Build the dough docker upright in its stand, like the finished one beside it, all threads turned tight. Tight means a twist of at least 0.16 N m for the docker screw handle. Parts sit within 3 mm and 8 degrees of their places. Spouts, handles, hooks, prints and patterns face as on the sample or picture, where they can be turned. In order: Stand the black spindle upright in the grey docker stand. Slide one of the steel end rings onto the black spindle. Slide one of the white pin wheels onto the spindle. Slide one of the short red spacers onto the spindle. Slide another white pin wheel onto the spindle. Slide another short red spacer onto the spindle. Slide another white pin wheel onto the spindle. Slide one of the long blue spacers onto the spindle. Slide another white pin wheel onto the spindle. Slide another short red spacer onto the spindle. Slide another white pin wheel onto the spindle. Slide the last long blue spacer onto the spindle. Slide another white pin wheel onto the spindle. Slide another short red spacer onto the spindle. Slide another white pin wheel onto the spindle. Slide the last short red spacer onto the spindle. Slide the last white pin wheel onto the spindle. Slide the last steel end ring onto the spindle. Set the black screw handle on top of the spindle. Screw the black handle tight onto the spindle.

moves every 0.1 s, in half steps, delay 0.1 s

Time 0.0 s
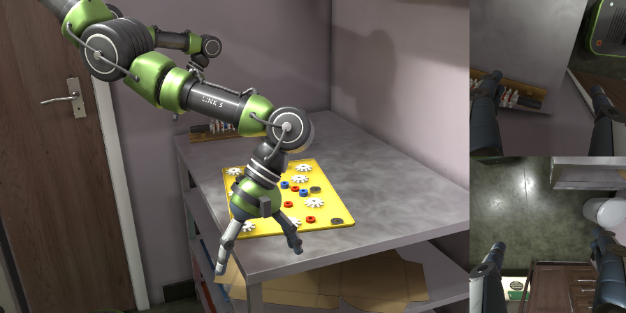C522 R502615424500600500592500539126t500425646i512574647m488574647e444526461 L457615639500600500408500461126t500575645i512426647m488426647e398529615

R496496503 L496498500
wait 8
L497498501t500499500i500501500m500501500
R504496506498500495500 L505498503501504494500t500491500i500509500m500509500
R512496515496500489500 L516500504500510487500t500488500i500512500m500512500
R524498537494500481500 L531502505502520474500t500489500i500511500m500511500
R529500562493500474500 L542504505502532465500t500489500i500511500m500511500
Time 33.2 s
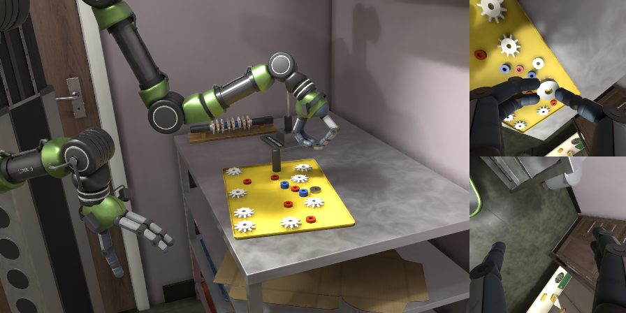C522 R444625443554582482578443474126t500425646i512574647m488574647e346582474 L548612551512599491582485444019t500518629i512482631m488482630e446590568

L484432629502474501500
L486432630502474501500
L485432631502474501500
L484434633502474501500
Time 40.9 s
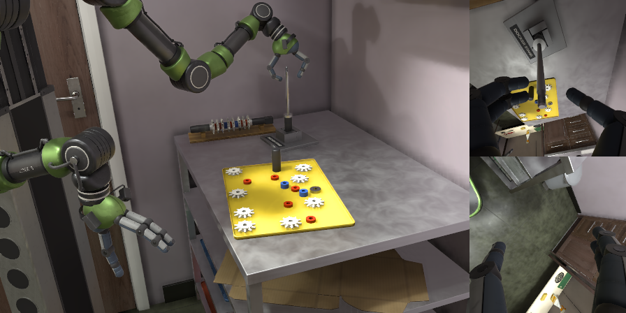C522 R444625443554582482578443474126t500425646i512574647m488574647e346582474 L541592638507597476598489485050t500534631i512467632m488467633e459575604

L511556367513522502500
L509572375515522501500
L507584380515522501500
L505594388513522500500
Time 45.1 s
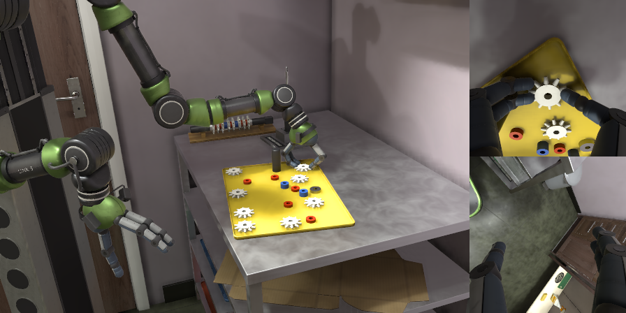C522 R444625443554582482578443474126t500425646i512574647m488574647e346582474 L544650587500600500584500446034t500526629i512474630m488475630e446589575

L498470504501498498500
L496456507501494498500
L495436520500488500500i500505499m500504499
L495412531500482500500
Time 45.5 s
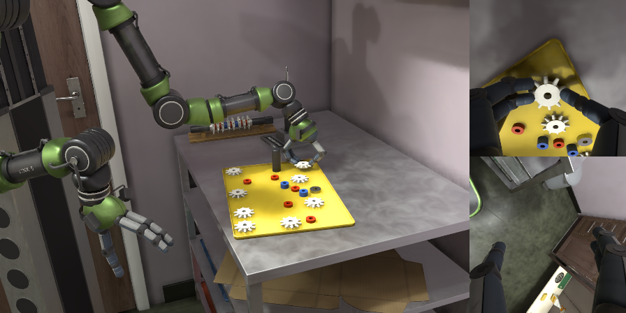C522 R444625443554582482578443475126t500425646i512574647m488574647e346582474 L544645587500600500585500448033t500525629i512474630m488476631e445590575

L493392546500476500500
L491382558500472500500
L490378569500470500500
L489378575500470500500t500494498i500506498
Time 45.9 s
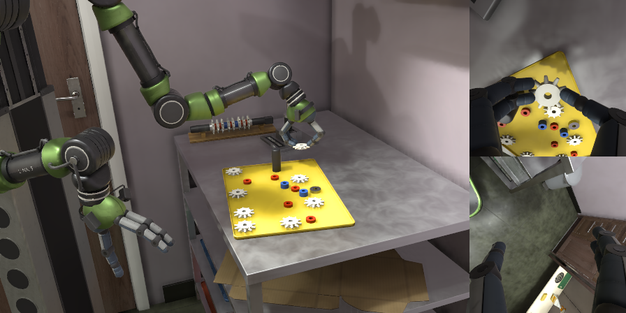C522 R444625443554582482578443474126t500425646i512574647m488574647e346582474 L543629595500600500591500459033t500525629i512475631m488476631e446589577

L489380580499470502500
L487384583499470502500i500507497m500505498
L487386588500470500500t500496499i500505498m500503499
L487388592502470501500
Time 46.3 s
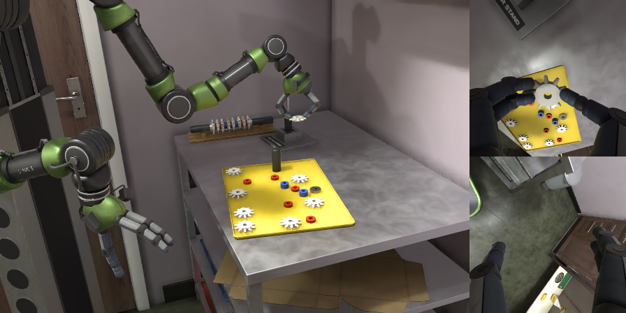C522 R444625443554582482578443474126t500425646i512574647m488574647e346582474 L542612606500600500596500473032t500525629i512475631m488476631e450587581

L486390594502470501500
L485392596500470500500
L486396598500470500500
L485400602500470500500
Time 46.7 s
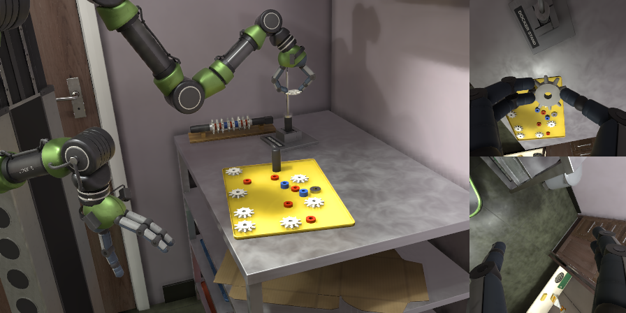C522 R444625443554582482578443475126t500425646i512574647m488574647e346582474 L540593623500600500600500492033t500525629i512475631m488476631e458581591

L485408602502472501500
L485422600502474501500
L487438588502478501500
L489458566500484500500
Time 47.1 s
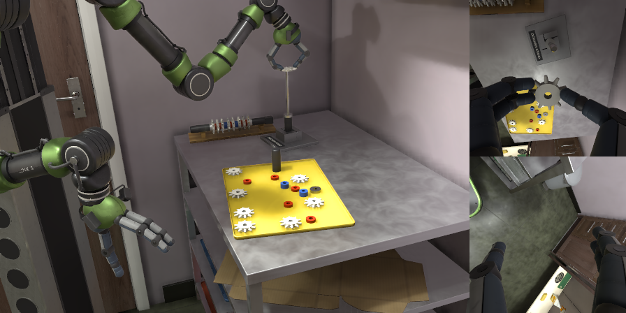C522 R444625443554582482578443475126t500425646i512574647m488574647e346582474 L538579639500600500600500507033t500525629i512475631m488476631e463574601

L493474541500490500500
L495486520
hold
hold
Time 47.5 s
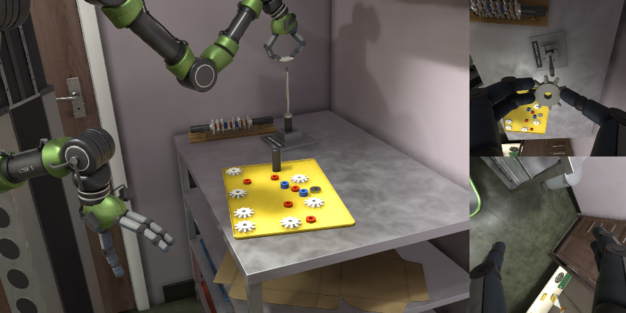C522 R444625443554582482578443475126t500425646i512574647m488574647e346582474 L537575646500600500599500513033t500525629i512475631m488476631e465572604

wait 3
L496496498
hold
hold
L501506512502504501500
L504516527502508501500
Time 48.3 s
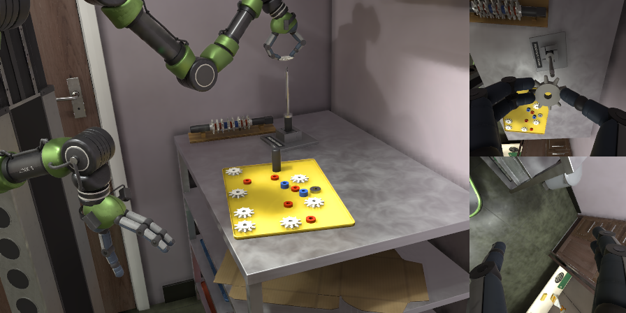C522 R444625443554582482578443475126t500425646i512574647m488574647e346582474 L537575647500600500599500513033t500525629i512475631m488476631e465572604

L504524527504510500500
L503528517504508500500
L499526506
L498524499
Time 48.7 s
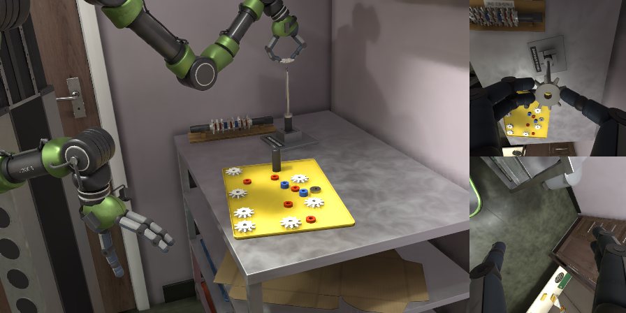C522 R444625443554582482578443475126t500425646i512574647m488574647e346582474 L538579650499600502600501509033t500525629i512475631m488476631e464572605

L498526499
L496530498
L496538498494500499500
L498544499487500498500
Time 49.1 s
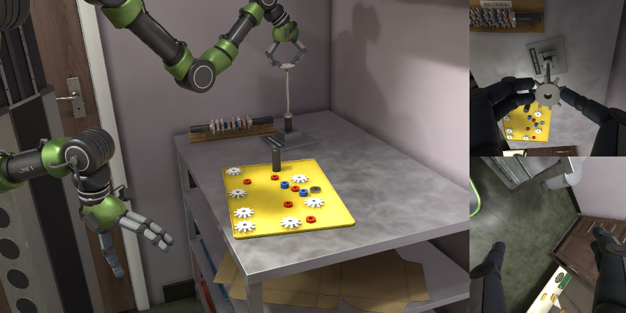C522 R444625443554582482578443474126t500425646i512574647m488574647e346582474 L538583650499600502600501508033t500525629i512475631m488476631e463573604

L498550499477500497500
L497556501465500494500
L497562501456500494500
L495564502454500493500
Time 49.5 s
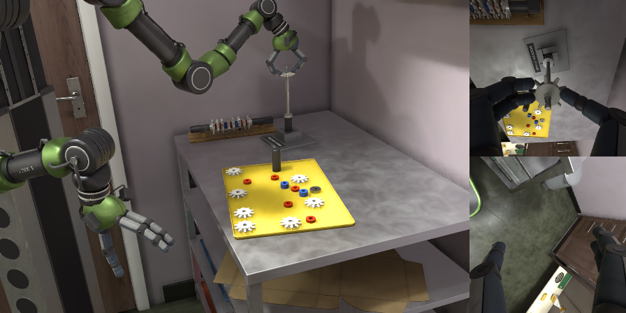C522 R444625443554582482578443475126t500425646i512574647m488574647e346582474 L538592650501599489600500508033t500525629i512475630m488476631e460573606

L496566500459500493500t500495498i500506499m500504498
R500500500 L496568498467500495500t500494498
L498578499479500498500
L499590497t500495499i500505501
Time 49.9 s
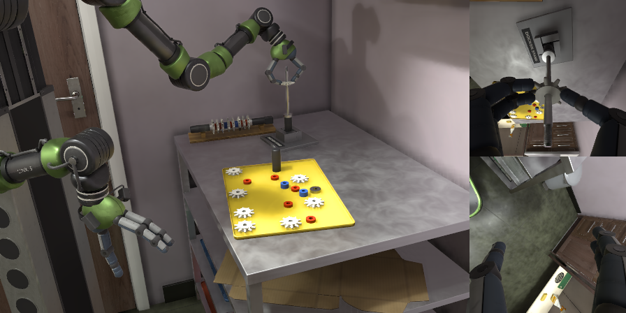C522 R443625443554582482578443474126t500425646i512574647m488574647e346582474 L538600650505595468600498508033t500525629i512474628m488476631e458573610

L499598497
L497602496t500494498i500506500m500505497
L497592496
L497578496
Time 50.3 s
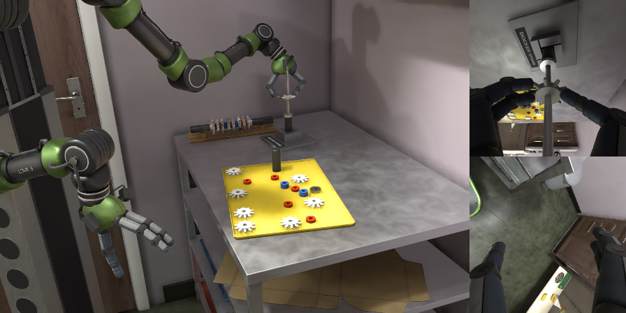C522 R444625443554582482578443474126t500425646i512574647m488574647e346582474 L538614650505594465600498508033t500525628i512474629m488476631e457574609

L497560496
L497546496t500496499i500505500m500504498
L497532496t500499500i500502500m500501499
Lt500501500i500499500m500499500
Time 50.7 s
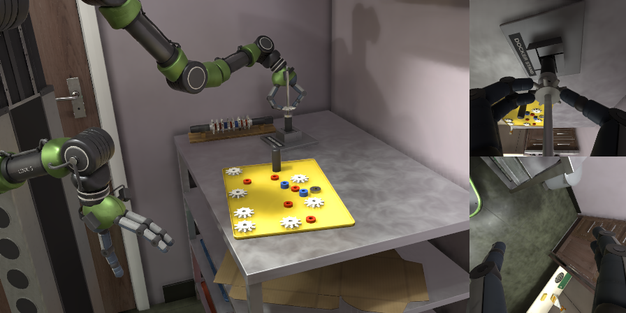C522 R444625443554582482578443475126t500425646i512574647m488574647e346582474 L538622650505594465600498508033t500525628i512473630m488476631e457575608

Lt500502500i500498500m500498500
Lt500503500i500497500m500496500
L499498497t500504500i500496502m500495500
Lt500507501i500495504m500492500
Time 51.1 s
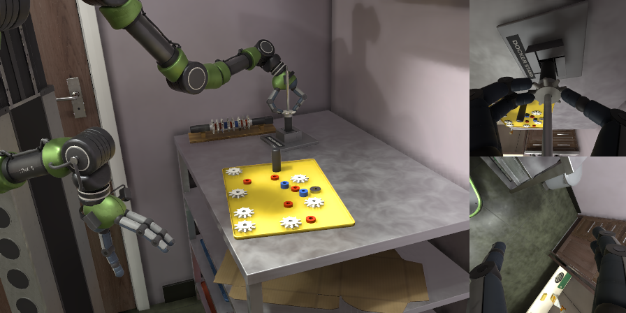C522 R444625443554582482578443475126t500425646i512574647m488574647e346582474 L538625650504594465600499508037t500527628i512471630m488474631e457575608

Lt500507501i500495504m500493499
Lt500504501i500499500
Lt500501501i500501498m500499500
Lt500499500m500501500
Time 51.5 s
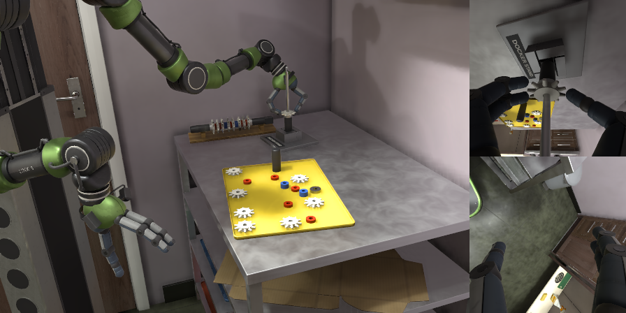C522 R444625443554582482578443475126t500425646i512574647m488574647e346582474 L539624650504594465600499508049t500533630i512468631m488467631e457575608

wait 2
L498486499
L497476505t500496500i500504500m500505500
L496466525t500495501i500505500
L495466546t500495501m500505500
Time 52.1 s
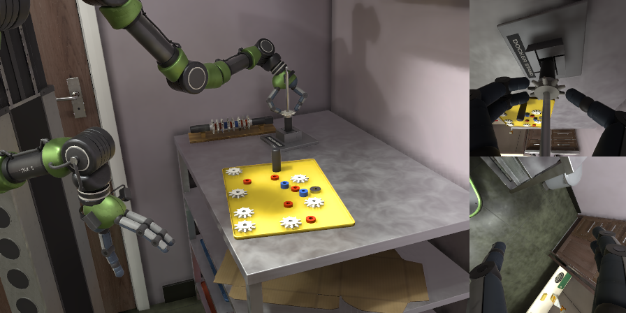C522 R444625443554582482578443475126t500425646i512574647m488574647e346582474 L539623650504594465600499508047t500533629i512468631m488468631e457574608

L492468561t500495500i500505500m500505500
L490470564t500495500i500505500m500505500
L484474550t500497499i500502499m500502499
L476476530501502498500t500495498i500503499m500503499
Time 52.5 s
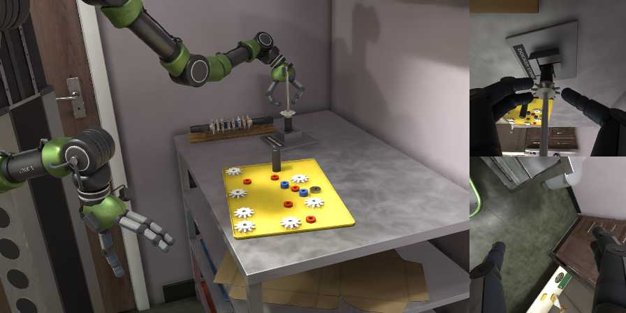C522 R444625443554582482578443475126t500425646i512574647m488574647e346582474 L538618659504594465600499508035t500526630i512474631m488474631e459570614

L455468513504504497500t500498499i500501499m500501499
L433460500506506496500t500497498i500503499m500503499
L419454484508506497500t500501501i500501501m500501501
L414454466509506496500m500501501
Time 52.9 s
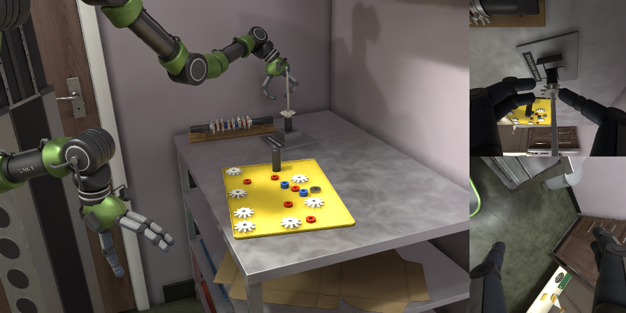C522 R444625443554582482578443475126t500425646i512574647m488574647e346582474 L531613663505594467600497506028t500522628i512477630m488477630e454573614

L421462434509506496500i500500501
L433472401509508496500
L450486376511510496500
L466496362511510496500
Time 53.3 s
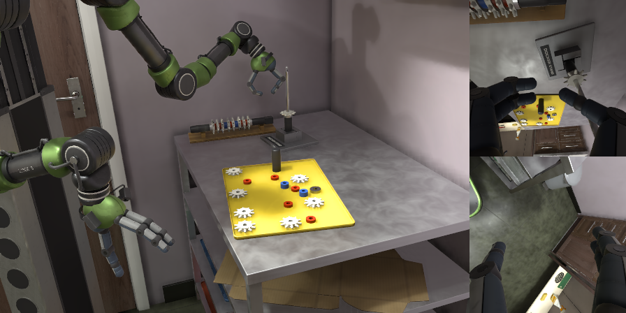C522 R444625443554582482578443475126t500425646i512574647m488574647e346582474 L519607652506596472600494502029t500524629i512477631m488477631e444583602

L479506355511510496500
L488514355511508496500
L492520355509508496500
L497524355510508494500
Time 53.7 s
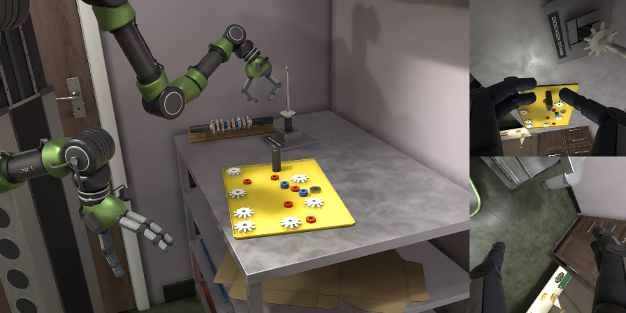C522 R444625443554582482578443475126t500425646i512574647m488574647e346582473 L516609630507597479600492497029t500524629i512477631m488477631e435591586

L499528356510510494500
L500530357512510495500
L502536358512510495500
L503542360512508495500
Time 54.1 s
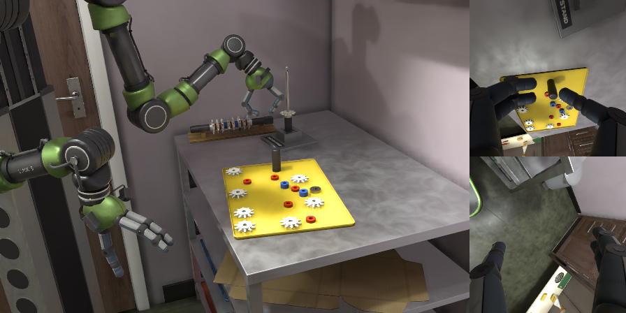C522 R444625443554582482578443475126t500425646i512574647m488574647e346582473 L516613610509598483599490492029t500524629i512477631m488477631e428593576

L506552364510508494500
L507560371510508494500
L508572381510510494500
L508586394510510494500
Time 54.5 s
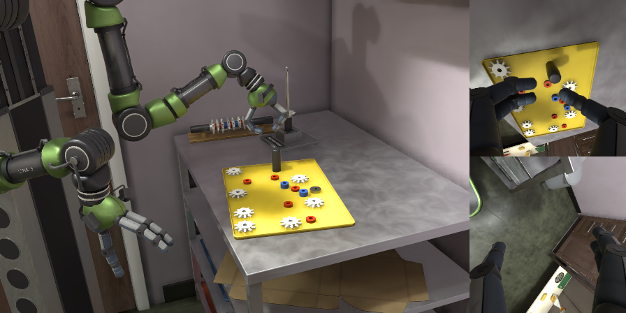C522 R444625443554582482578443474126t500425646i512574647m488574647e346582473 L517620588511599490598488486029t500524629i512477631m488477631e417595568

L509598420510508494500
L509600442509508496500
L508584466507506495500
L505562480
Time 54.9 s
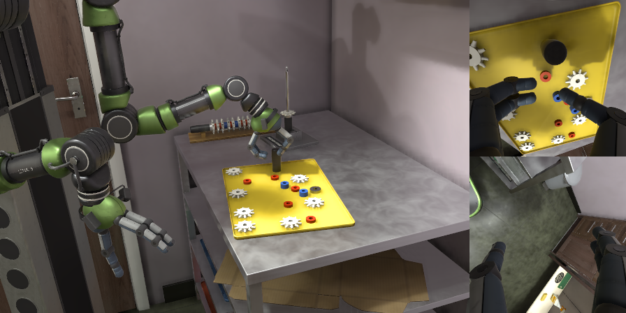C522 R444625443554582482578443474126t500425646i512574647m488574647e346582474 L519637573513599495597486480029t500524629i512477631m488477631e410595567

L502536492504502497500
hold
hold
L500500500
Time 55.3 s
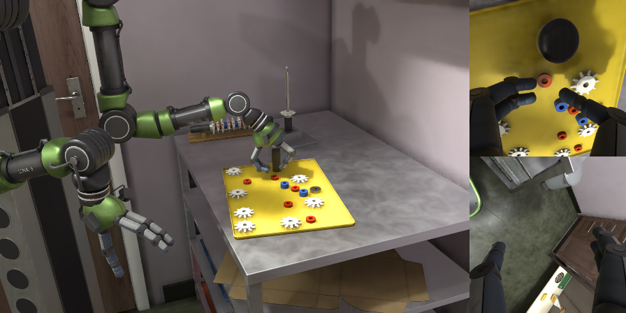C522 R444625443554582482578443474126t500425646i512574647m488574647e346582474 L520643571514599497597485479029t500524629i512477631m488477631e409594567

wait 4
L499500502
hold
hold
hold
L499510502
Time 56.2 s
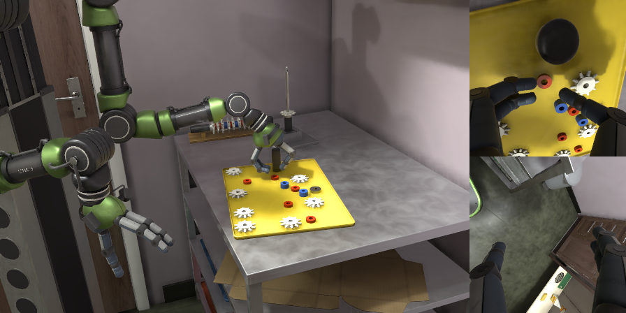C522 R444625443554582482578443474126t500425646i512574647m488574647e346582474 L520643571514599497597485479029t500524629i512477631m488477631e409595567

L499520502
L499526502
L499528502
L499526502
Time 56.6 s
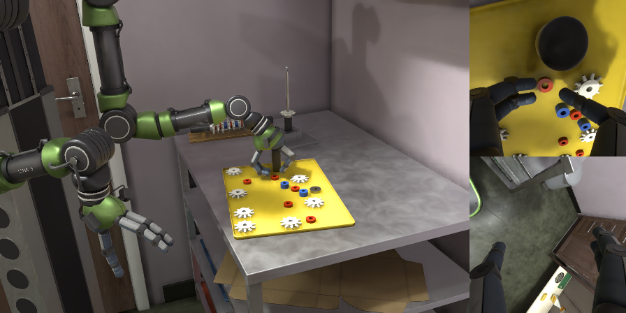C522 R444625443554582482578443474126t500425646i512574647m488574647e346582474 L520647571514599497597485479029t500524629i512477631m488477631e409595567

L500522500
L500514500
hold
hold
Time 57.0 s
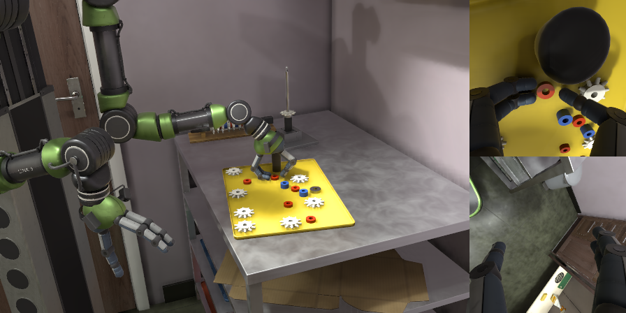C522 R444625443554582482578443474126t500425646i512574647m488574647e346582474 L520650572514599497597485479029t500524629i512477631m488477630e410595567

Lt500496500i500504500m500504500
Lt500491500i500508500m500508500
Lt500497499i500502500m500502500
Lt500495498i500504499m500504499
Lt500492496i500506498m500506498
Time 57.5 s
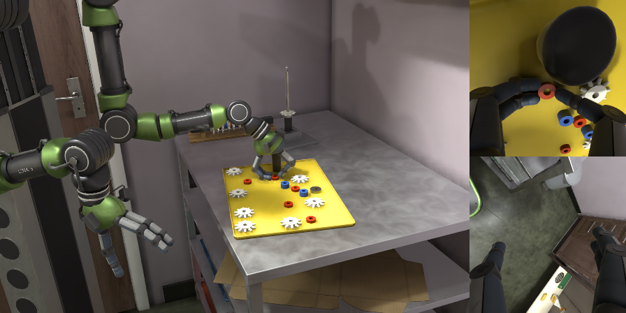C522 R444625443554582482578443474126t500425646i512574647m488574647e346582474 L520650572514599497597485479019t500518629i512482630m488482630e410595567

Lt500492496
Lt500495498i500504499m500505499
Li500503499
Lt500496499m500505498
Lt500495498i500504499m500506498
hold
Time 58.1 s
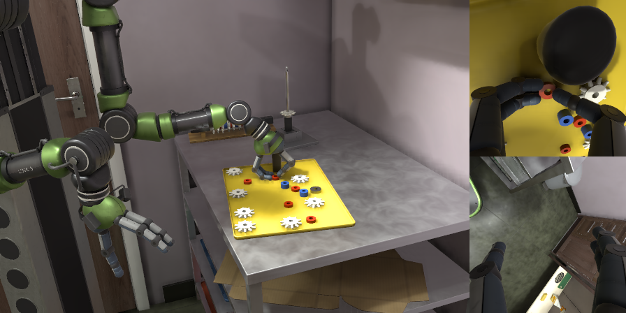C522 R444625443554582482578443474126t500425646i512574647m488574647e346582474 L520650572515599497597485479012t500515628i512486630m488484630e410595567

hold
L500500500
L500496500t500494497i500505498m500507497
L500488500
L497478501
L494460504500498500500
L488440510
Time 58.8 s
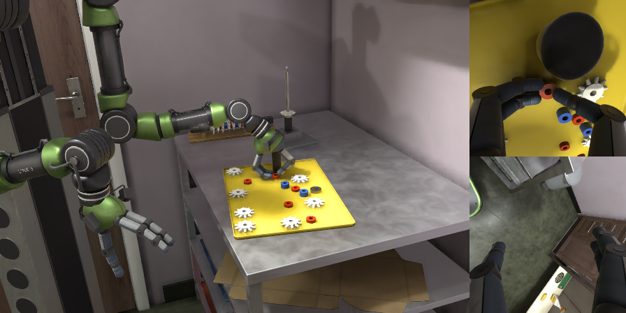C522 R444625443554582482578443474126t500425646i512574647m488574647e346582474 L520647572514599497597485479012t500515628i512486630m488484630e409595567

L484416523500494500500
L483396538500492500500
L486386558500492500500
L494386575500492500500
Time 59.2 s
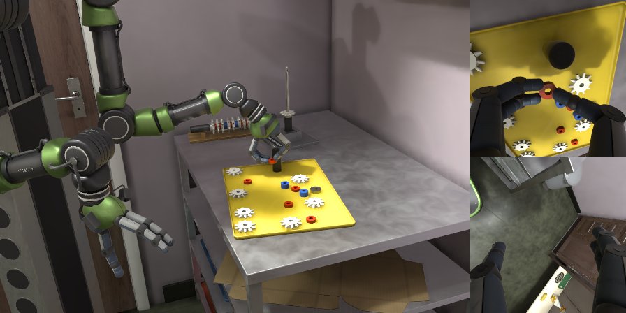C522 R444625443554582482578443474126t500425646i512574647m488574647e346582474 L518632577515599497597485482012t500515628i512486630m488484630e409594566

L504390589500492500500
L512396596500490500500
L521398600500490500500
L527402601500490500500
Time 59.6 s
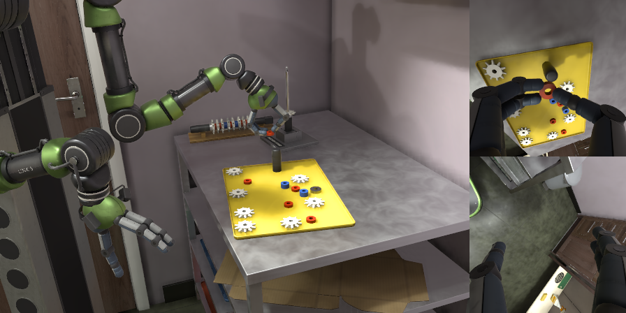C522 R444625443554582482578443474126t500425646i512574647m488574647e346582474 L519617589515599498598485487012t500515628i512486630m488484630e415595567

L534404602501490503500
L538406602502490501500
L540406603502492501500
L541408606500492500500
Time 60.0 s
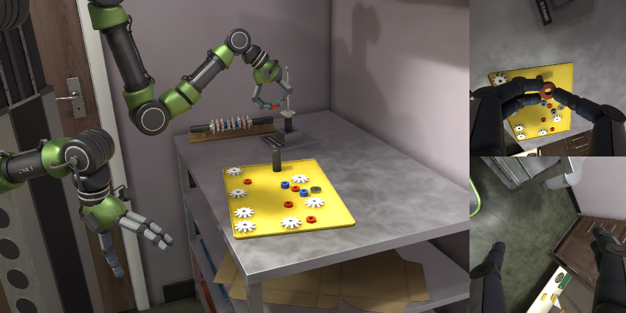C522 R444625443554582482578443474126t500425646i512574647m488574647e346582474 L524602606515599499599485492012t500515628i512486630m488484630e430593574

L541410606500490500500
L540414607500490500500
L538418611502490501500
L535422614502490501500
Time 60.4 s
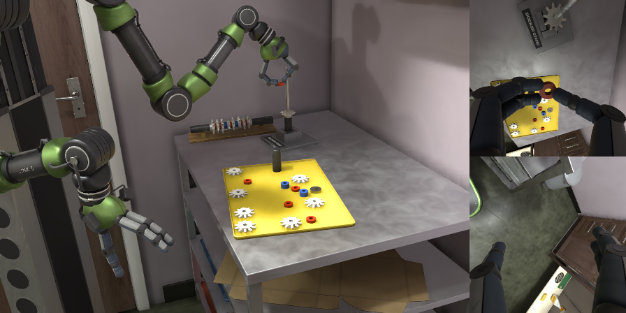C522 R444625443554582482578443475126t500425646i512574647m488574647e346582474 L531588623515599499599485497012t500515628i512486630m488484630e445588586

L531430612
L524440604501492498500
L517454582501494498500
L509468558
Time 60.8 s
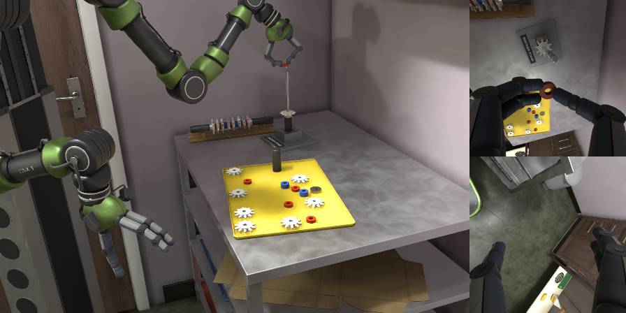C522 R444625443554582482578443475126t500425646i512574647m488574647e346582474 L537578641514599500599486501012t500515628i512486630m488484630e457579599

L503482530
L500490513
hold
hold
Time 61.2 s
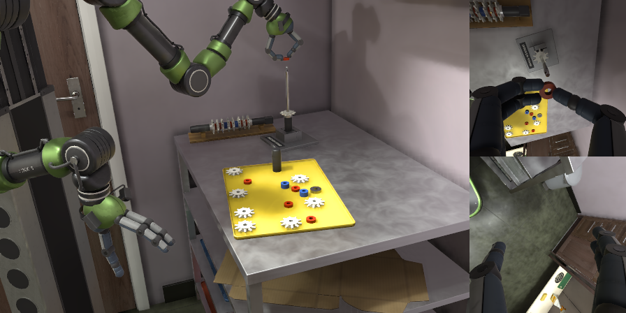C522 R444625443554582482578443475126t500425646i512574647m488574647e346582474 L538575647515599500599485503012t500515628i512486630m488484630e459575603

hold
hold
hold
L496496496
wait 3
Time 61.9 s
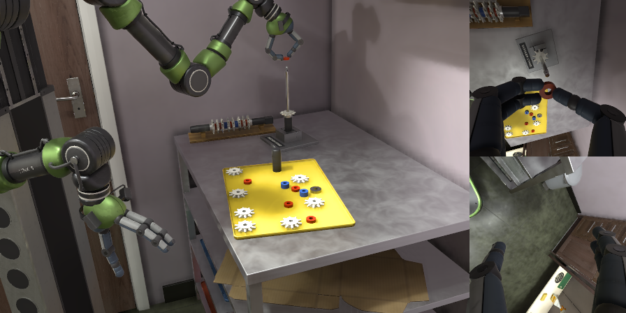C522 R444625443554582482578443475126t500425646i512574647m488574647e346582474 L538575647515599500599485503012t500515628i512486630m488484630e459575603

L498506508
L501514516
L503522517
L502526510
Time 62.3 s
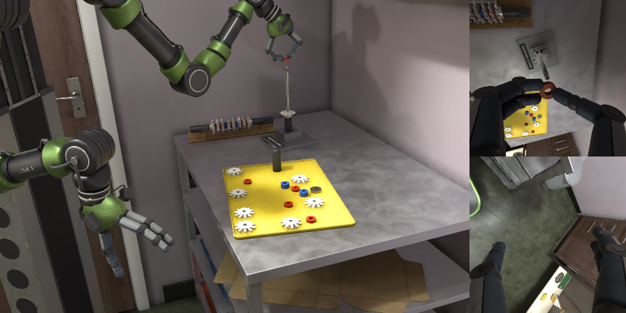C522 R444625443554582482578443475126t500425646i512574647m488574647e346582474 L538577649515599500599485503012t500515628i512486630m488484630e459575604

L499526502
L496524498
L496524498
L496528498
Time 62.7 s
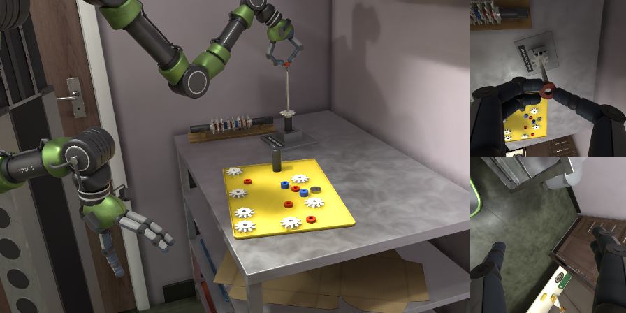C522 R444625443554582482578443475126t500425646i512574647m488574647e346582474 L538581649515599500599485503012t500515628i512486630m488484630e458576603

L498534499497498501500
L498540499492498498500
L498546499480500499500
L496554500470500498500
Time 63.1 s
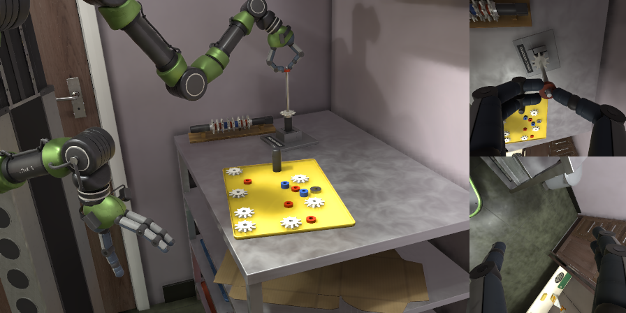C522 R444625443554582482578443475126t500425646i512574647m488574647e346582474 L538588649515599496599485504012t500515628i512486630m488484630e456578602

L496558503460500500500
L496558503456500498500
L496554503456500498500
L497554501461500498500
